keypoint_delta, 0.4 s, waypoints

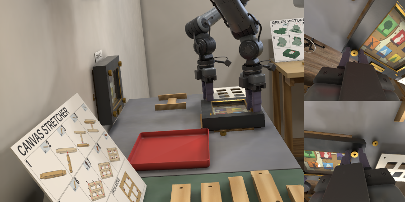R 191 398 1761, 0 100 0, -20 0 98, 29. L 323 398 1526, 0 100 0, -30 0 95, 29. Base. Camera 1349, -2 22 98, 100 10 0

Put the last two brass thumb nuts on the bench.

R500500501486500527514500471 L500500500516499474482499528 B500500500
